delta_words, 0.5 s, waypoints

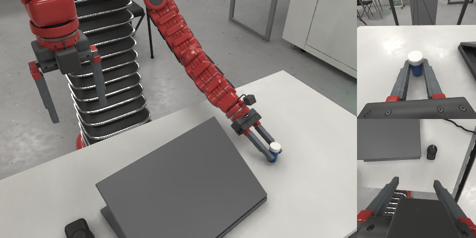R -189 364 450, 0 100 0, -86 0 -51, 80. L 264 661 603, 61 42 -67, -74 0 -68, 26. Camera 1439, -1 66 75, 100 1 0

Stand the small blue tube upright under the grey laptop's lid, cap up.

R tipaway 0 L left 58 up 34 away 8 cw 2 close 9
